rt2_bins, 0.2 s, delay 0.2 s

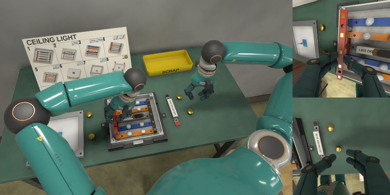R 399 -232 108, 0 -1 -100, -24 -97 1, 24, tips 0 -21 145, 12 20 146, -12 20 147. L 453 108 78, 9 36 -93, -21 -90 -37, 8, tips 0 12 144, 12 -13 146, -12 -14 146. Base. Camera 65 158 738, 53 -25 -81, -41 -91 1

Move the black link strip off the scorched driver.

0 130 149 126 117 130 128 219 128 128 128 128 128 128 128 128 128 140 161 128 128 128 128 255 128 128 128 128 128 128 128 128 128 128 128 128
